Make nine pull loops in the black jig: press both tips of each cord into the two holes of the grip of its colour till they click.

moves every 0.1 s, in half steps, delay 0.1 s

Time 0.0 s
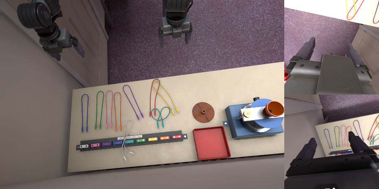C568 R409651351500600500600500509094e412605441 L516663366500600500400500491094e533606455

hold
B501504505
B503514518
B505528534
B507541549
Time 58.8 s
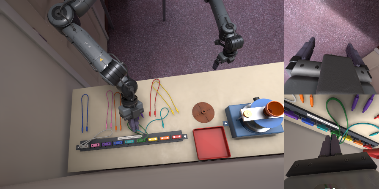C568 R466702281504575434589527536007e411628376 L595760391500600500410500456094e579703480

R484518463504548461500
R494520464503530476500
R500516475501518486500
R502510487
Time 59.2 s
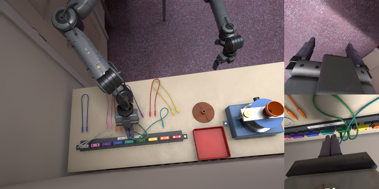C568 R464707273503577436600500505007e415631373 L595760391500600500410500456094e579703480

R498504496
R497502499500500500500
R500500500
hold
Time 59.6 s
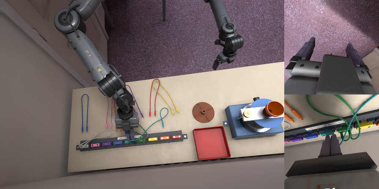C568 R463707272503576436600500504007e416631373 L595760391500600500410500456094e579703480

hold
hold
R500502500
R499506498
R500510500
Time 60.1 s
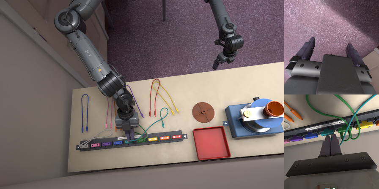C568 R464708272503576436600500504007e416631373 L595760391500600500410500456094e579703480

R501512502
R499514503
R500520504
R499524507
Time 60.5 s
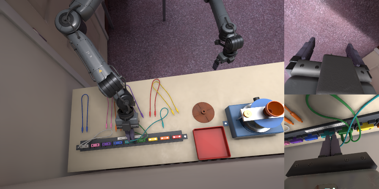C568 R464709272503576435600499504007e416632373 L595760391500600500410500456094e579703480

R499528507
hold
R500522509
hold
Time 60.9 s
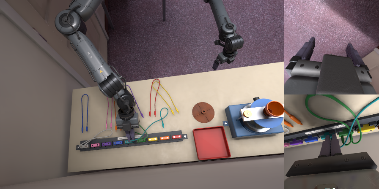C568 R464710272503575434600499504007e415633374 L594760390500600500410500456094e579703480

hold
R500514504
R499508503505498502510
R499506503505500502507
R501506502503500501500
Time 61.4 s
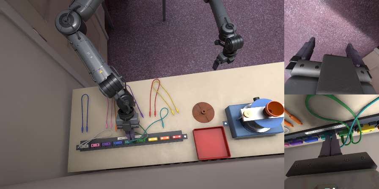C568 R464710272503576435600500504007e416633373 L595760391500600500410500456094e579703480

hold
hold
hold
R500498500
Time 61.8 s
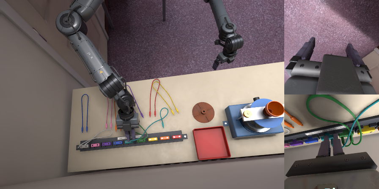C568 R464711273503576435600500504014e416633373 L595760391500600500410500456094e579703480

R498492505501498502500
R500486516501494506500
R505480529502482520500
R513476543505466534500
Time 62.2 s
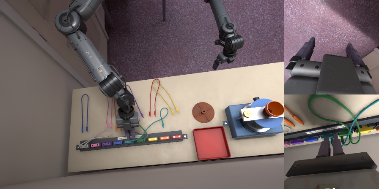C568 R464709275502577436600504508014e414631374 L595760391500600500410500456094e579703480

R523478549507446551500
R532482546508430564500e512478489
R537490539506422570500e516482484
R537496530505416568500e517486486
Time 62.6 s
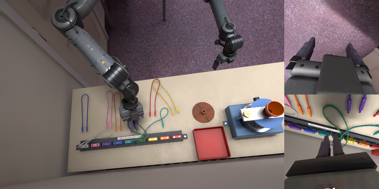C568 R470704286497579439570545555014e415627373 L595760391500600500410500456094e579702480

R535500526504414569500e516488487
R538500523503414567500e519488485
R542502522503414567500
R546500521501414568500
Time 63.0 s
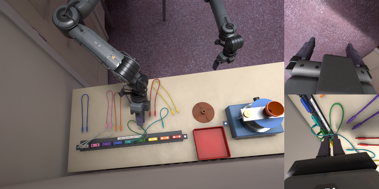C568 R478704291496579439495561579014e419625370 L595760391500600500410500456094e579702480

R548500521502414570500
R548500521502414570500
R549504523499414569500e534482479
R548506524493416566500
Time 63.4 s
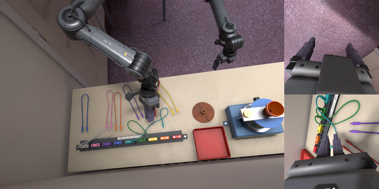C568 R488704296496577437429542556014e427622365 L595760391500600500410500456094e579702480

R545510523484416559500
R540514523478422551500
R527510519479440537500
R517506514485462522500e487492505
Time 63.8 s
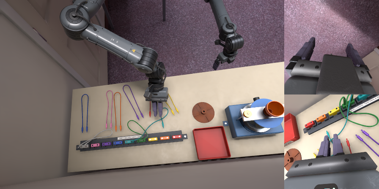C568 R498707301506567426400505495014e426621366 L595760391500600500410500456094e579702480

R507502505491482509500
R504500500496494502500
hold
hold
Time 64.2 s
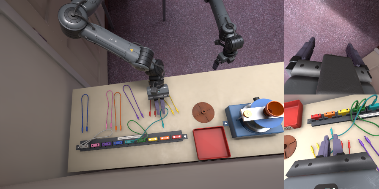C568 R499707302510564424401500487014e425620366 L595760391500600500410500456094e579703480

R500506488
R503514473
R508522457500498500500
R508528448
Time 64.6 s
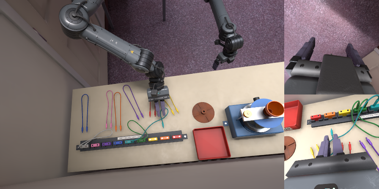C568 R499709298510564424401500487014e428621365 L595760391500600500410500456094e579703480

R506530458
R503528473
R500522488
R501512497
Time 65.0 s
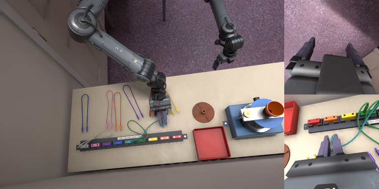C568 R501716290510565424401500486014e433624363 L595760391500600500410500456094e579703480

R500506500
hold
hold
R500504500500500500486
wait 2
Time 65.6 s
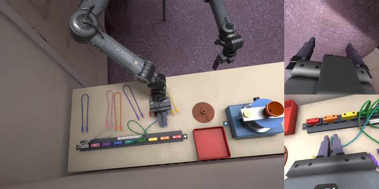C568 R501716290511564424401500486014e433624363 L595760391500600500410500456094e579703480

hold
hold
hold
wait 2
R498496501502506495500
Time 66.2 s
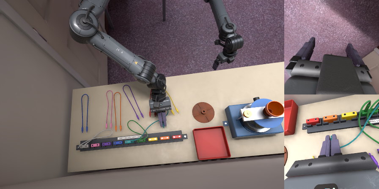C568 R501716289511564424401500486006e433624363 L595760391500600500410500456094e579703480

R496484500504512486500
R486468496507528471500
R477456495509544454500e468496516
R466456492512558439500e459500520
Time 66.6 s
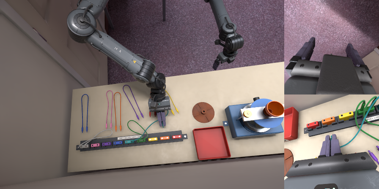C568 R498710289509566425403522507006e428624365 L595760391500600500410500456094e579702480

R457462489513568429500e460502522
R451476490514572426500e460504522
R450486491513574424500
R449492490511574425500
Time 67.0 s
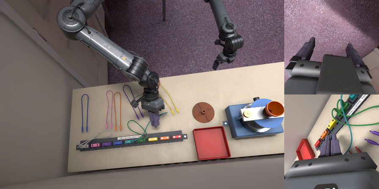C568 R489704287508568427437560550006e419625370 L595760391500600500410500456094e579702480

R446494489512574427500
R446494489512576427500
R446496489510578428500
R444496490511578430500
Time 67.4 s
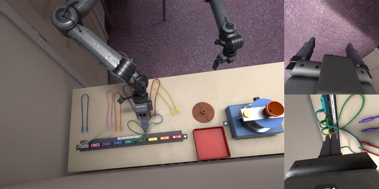C568 R476703284505572430522567571006e413628375 L595760391500600500410500456094e579702480

R444496490510578431500e479496516
R442496486510580431500
R442498482508580432500
R452508476509574438500
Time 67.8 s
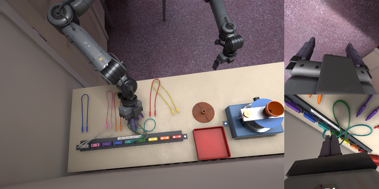C568 R463702281503575434585533541006e409627378 L595760391500600500410500456094e579702480

R463514466507564446500
R479518461503548460500
R490520465502532474500
R498516476502516487500
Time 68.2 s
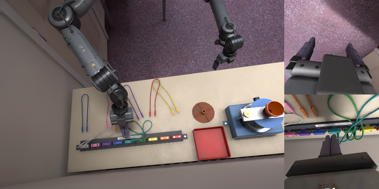C568 R458706274502576436600502506006e412630376 L595760391500600500410500456094e579702480

R500510488500506496500
R500504496
hold
R502500499500500500500
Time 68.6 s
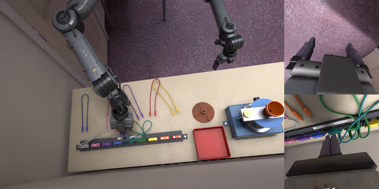C568 R457707272502576435600500503006e413631375 L595760391500600500410500456094e579702480

hold
hold
R500500500
R499504498
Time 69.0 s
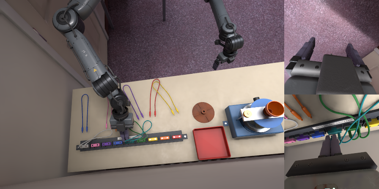C568 R458707272502576435600500503006e413631375 L595760391500600500410500456094e579702480

R500508500
R501512502
R501516502
R500520504
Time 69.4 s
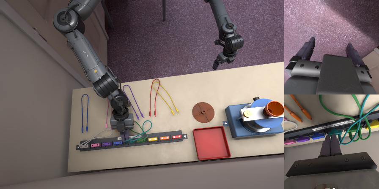C568 R458709272502576435600500503006e414632375 L595760391500600500410500456094e579702480

R501526506
R499528507
R499524507
hold
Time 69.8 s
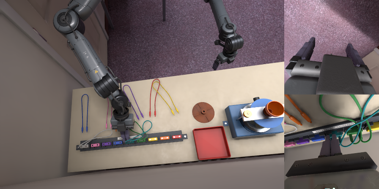C568 R458711272502575434600499502006e413633375 L594760390500600500410500456094e579702480

hold
R500514504
R499508503505500502510e506496494
R499506503504500500508e506496494
Re506496494
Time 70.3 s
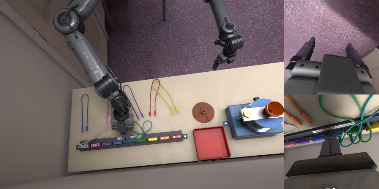C568 R458711272502576435600499502006e414632375 L595760391500600500410500456094e579702480

hold
hold
hold
hold
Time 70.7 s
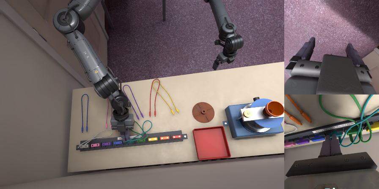C568 R458711272502576435600499502014e414632375 L595760391500600500410500456094e579702480

hold
hold
R500494504499498503500
R502488515501494506500
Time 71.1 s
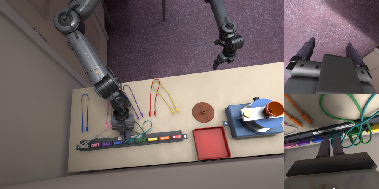C568 R458711272502576435600500503014e414632375 L595760391500600500410500456094e579702480

R507482528502482515500
R519476538504466528500
R531478547506448545500
R544480551507432558500
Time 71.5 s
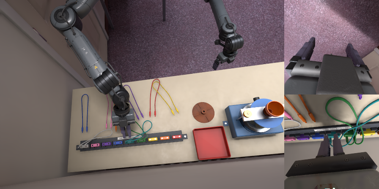C568 R460707279502578437596516522014e411629376 L595760391500600500410500456094e579702480

R549488548505422563500
R549494544503416563500
R547498540501414559500
R547500540499414560500e507486492
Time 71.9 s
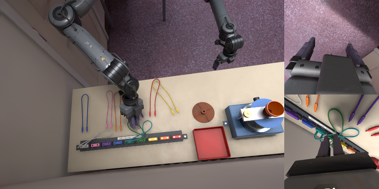C568 R472704290502580440542554573014e412627375 L595760391500600500410500456094e579702480

R553500537494412560500
R556500535494412560500
R555502538494414560500
R558502539492414559500
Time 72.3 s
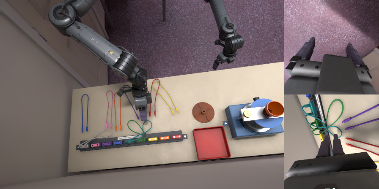C568 R484704299505579439464559573014e415625373 L595760391500600500410500456094e579702480

R561502540492412559500e525490484
R561502540490414560500e527486478
R561502540484414557500
R559506541477414554500
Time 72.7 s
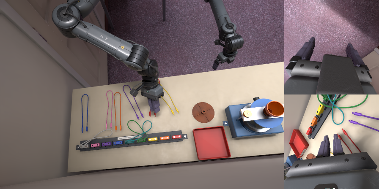C568 R497705308511577437409533524014e420623369 L595760391500600500410500456094e579702480

R551510538471418543500
R543512533468426534500e480500513
R530510525472444524500e482496510
R520504516478460514500
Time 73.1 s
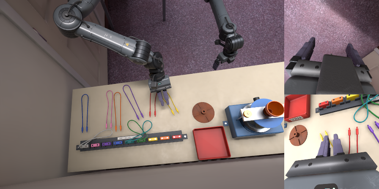C568 R506707315525569432404507472014e418623371 L595760391500600500410500456094e579702480

R511502508488478507500
hold
hold
R505506488500498500500
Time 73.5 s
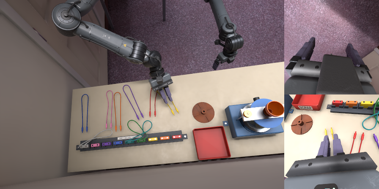C568 R508707316531565430409500459014e416624372 L595760391500600500410500456094e579702480

R512514475
R519522460
R524526452
R519528460
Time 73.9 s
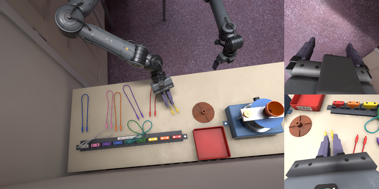C568 R512712308532565431409500458014e423626368 L595760391500600500410500456094e579702480

R510528476
R503522489
R501514497
R500506500
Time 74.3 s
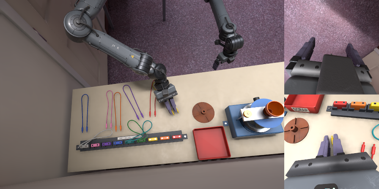C568 R513716305532565431409500458014e426628366 L595760391500600500410500456094e579702480

R500504500500498500500
hold
R500504500500500500486
hold
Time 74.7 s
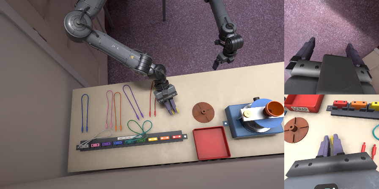C568 R513716305533564431410500457014e426628366 L595760391500600500410500456094e579702480

hold
hold
hold
hold
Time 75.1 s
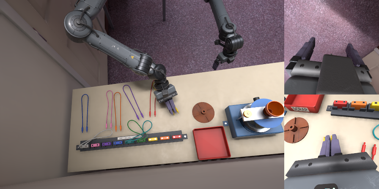C568 R513716305533564431410500457006e426628366 L595760391500600500410500456094e579702480

hold
hold
R498494501
R496478502
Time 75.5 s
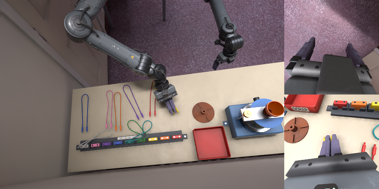C568 R513716305533564431410500457006e426628366 L595760391500600500410500456094e579702480

R489444506500498500500e473472513
R481416511e457460521
R472396515500496500500e444458535
R468388517500494500500e439462543
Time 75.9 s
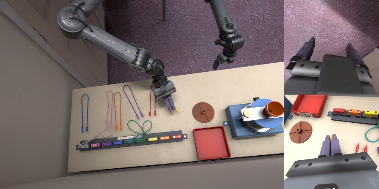C568 R509699307534564431410500456006e417620371 L595759391500600500410500456094e579702480

R469384519500494500500e445464544
R469382519501494502500
R472376515501494502500
R477374513502492499500
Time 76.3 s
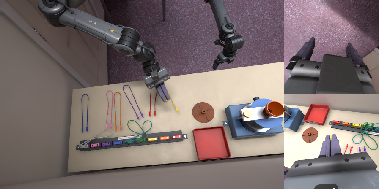C568 R503673311537564433413500451006e406614381 L595760391500600500410500456094e579702480

R483372511502492499500
R485370510500492500500
R486368508500492500500
R488372507501492502500
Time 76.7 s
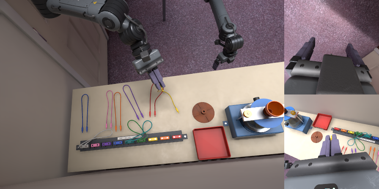C568 R499648313541564435415500447006e402609385 L595760391500600500410500456094e579702480

R494384506501494502500e508462498
R500400504500496500500e513460495
R505418502
R510436501
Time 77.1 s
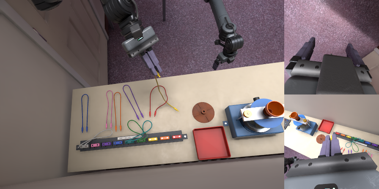C568 R498623315544564437418500443006e404602384 L595760391500600500410500456094e579702480

R521452500
R530466501
R545482503
R558494502
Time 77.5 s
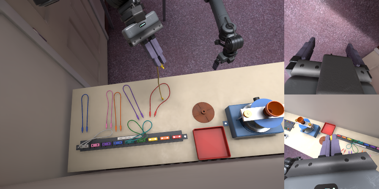C568 R505615315543565437418500443006e410596380 L595760391500600500410500456094e579702480

R564502501
R564506504e542474477
R556514506e535482481
R543522511500498500500e526490486
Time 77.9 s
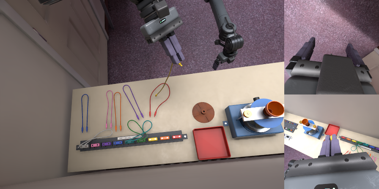C568 R518616316543564437418500443006e420590375 L595760391500600500410500456094e579702480

R518524520
R486520528500496500500
R457514533500494500500
R441506537500494500500
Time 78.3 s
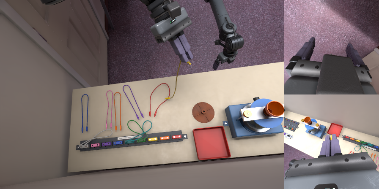C568 R518620320545564438419500441006e416593377 L595760391500600500410500456094e579702480

R436502538500494500500
R438506537500494500500
R445520533500494500500
R453536531502492499500
